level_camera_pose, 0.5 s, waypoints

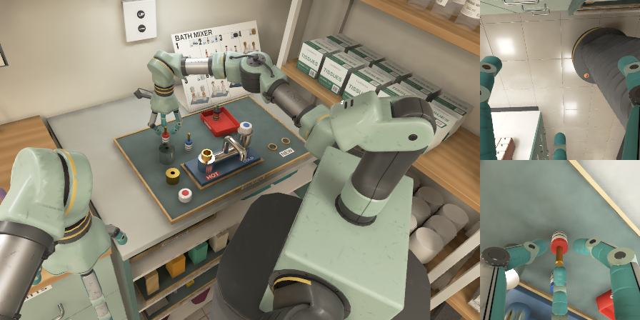R -156 745 885, 0 100 0, 67 0 74, 37, tips 0 -27 146, 23 13 147, -23 13 147. L -175 548 250, 0 100 0, 42 0 91, 142, tips 0 82 147, 71 -41 147, -71 -41 147. Base. Camera 818, 10 69 71, 99 -14 0
R461686471500600500567500574037t500500500i500500500m500500500 L456637312500600500542500591142t500500500i500500500m500500500 B500500500

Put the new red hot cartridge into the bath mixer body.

R461692471501600500567500574007t500510500i491495500m509495500
